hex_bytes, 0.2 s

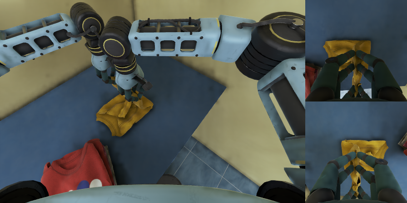R -66 385 290, 5 100 5, -67 7 -74, 0, tips 19 -7 131, 19 9 131, -19 6 131, -19 -12 132. L -157 386 371, 5 100 5, 66 -7 75, 0, tips 18 7 132, 19 -9 132, -19 -9 131, -19 8 130. Base. Head 0 56. Camera 536, 0 83 56, 100 0 0

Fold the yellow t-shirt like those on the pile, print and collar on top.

80486E835823807800FFF8008008008008008008008008008008008007FC7928377DE7F97FFFF3800800800800800800800800800800800800800800800800800
